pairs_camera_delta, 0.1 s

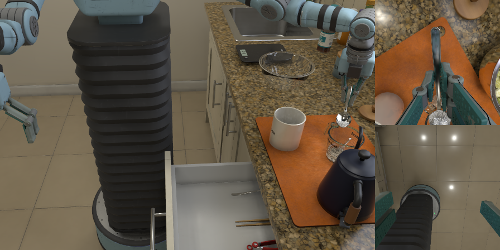R -395 28 728, -1 79 62, -100 4 -6, 120. L 471 -82 1000, 12 73 68, 89 23 -41, 9. Camera 829, 1 -79 -61

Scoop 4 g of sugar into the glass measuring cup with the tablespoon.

R: position x=+0 y=+0 z=+0 | L: position x=+4 y=-1 z=-3 rotation rx=+2.5 ry=+1.8 rz=-3.0 grip=-9
